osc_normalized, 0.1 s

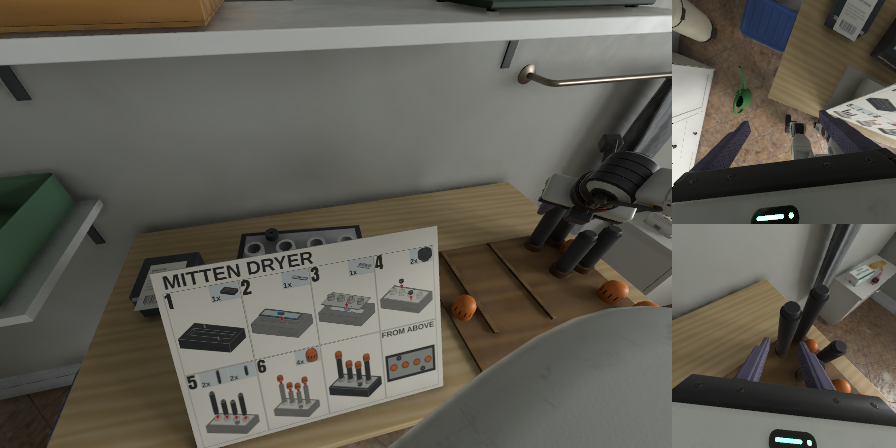R 295 -738 152, 29 -61 -74, -90 -43 0, 52. L 381 259 275, 0 0 -100, 20 -98 0, 128. Base. Head -32 42. Camera 141 -45 570, 63 -39 -67, -53 -85 0

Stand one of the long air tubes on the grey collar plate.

[0.003, -0.005, -0.004, -0.004, 0.003, 0.000, 0.19, 0.000, 0.000, 0.000, 0.000, 0.000, 0.000, -1.00, 0.000, 0.000, 0.000, 0.000, 0.000]
